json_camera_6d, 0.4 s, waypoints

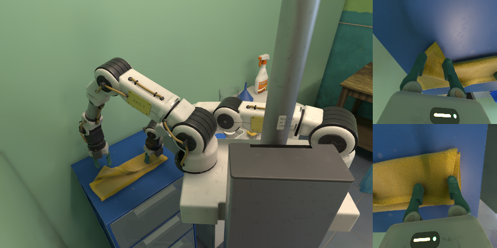R -150 145 1051, -16 65 74, 71 -45 55, 48. L -352 168 1010, 7 84 54, 98 -16 12, 32. Camera 748, -6 -81 -59
{"right": {"position": [-0.150, 0.145, 1.051], "rotation": [-0.688, -0.611, 0.391, 0.708, -0.448, 0.546], "gripper": 0.048}, "left": {"position": [-0.352, 0.168, 1.010], "rotation": [-0.192, -0.519, 0.833, 0.979, -0.164, 0.123], "gripper": 0.032}}

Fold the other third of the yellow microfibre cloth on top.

{"right": {"position": [-0.149, 0.146, 1.052], "rotation": [-0.688, -0.611, 0.392, 0.708, -0.447, 0.546], "gripper": 0.048}, "left": {"position": [-0.349, 0.163, 1.011], "rotation": [0.118, -0.569, 0.814, 0.991, 0.016, -0.133], "gripper": 0.032}}
